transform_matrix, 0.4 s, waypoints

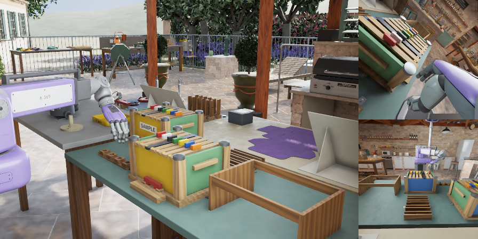R 564 125 964, 0 0 -100, 6 -100 0, 55, tips 15 13 122, 21 83 123, 4 82 123, -13 84 120, -28 84 106. Base. Camera -146 -1085 1398, 62 74 -25, 76 -65 0
matrix: 0.998 0.056 -0.001 0.564 0.056 -0.998 -0.002 0.125 -0.001 0.002 -1.000 0.964; gripper: 0.055; thumb: 0.015 0.013 0.122; index: 0.021 0.083 0.123; middle: 0.004 0.082 0.123; ring: -0.013 0.084 0.120; little: -0.028 0.084 0.106
base: 0.000 0.000 0.000

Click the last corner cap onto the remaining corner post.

matrix: 0.998 0.056 -0.001 0.576 0.056 -0.998 -0.002 0.126 -0.001 0.002 -1.000 0.965; middle: 0.004 0.083 0.123; ring: -0.013 0.083 0.120
